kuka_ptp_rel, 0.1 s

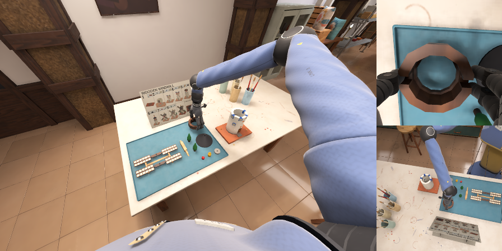R joints 100 19 -127 89 -56 10 -44, 827 -98 64, 0 0 -100, -92 -40 0, 103, tips 0 -68 177, 15 58 178, -15 58 178. Torso joints 729. Base. Head -3 47. Camera 139 -8 784, 68 -3 -74, -5 -100 0

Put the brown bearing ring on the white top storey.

PTP_REL {A1 0.91, A2 1.62, A3 1.03, A4 1.17, A5 -1.50, A6 0.13, A7 -0.69}
GRIP(87.9)
